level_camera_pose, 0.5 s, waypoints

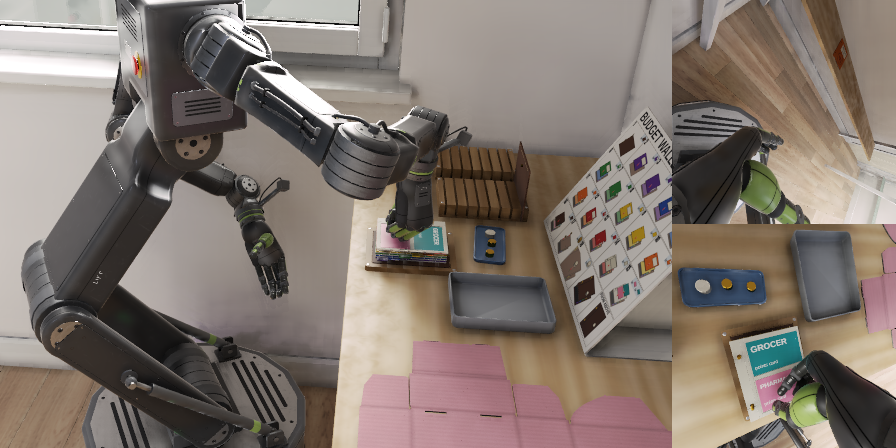R 136 777 1316, -45 74 50, 37 66 -65, 0, tips 15 35 125, 16 56 124, 7 44 74, -10 40 66, -22 39 59. L -113 1008 1490, 2 8 -100, -54 -84 -7, 96, tips 15 12 123, 21 -106 124, 4 -106 125, -13 -107 122, -28 -104 102. Base. Camera 1616, 2 51 86, 100 -3 0
R534694579455574550537566435000t500500500i500500500m500500500r500500500l500500500 L472752622502508400446416493096t500500500i500500500m500500500r500500500l500500500 B500500500

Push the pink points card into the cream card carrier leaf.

R534693581455574550537567435005i498511503m500501500
